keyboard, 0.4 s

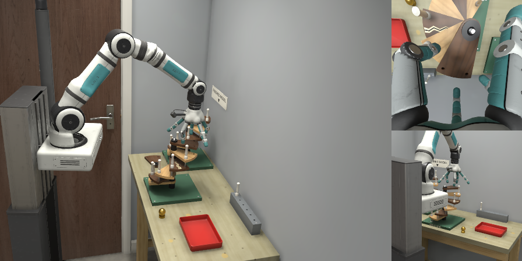R 28 736 1700, -4 100 2, 59 1 80, 104, tips 0 -60 147, 109 -35 132, 35 49 147, -35 48 147, -112 -37 130. Base. Camera 1017, 3 38 92, 100 -7 0

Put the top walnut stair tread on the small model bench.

> f28 k1
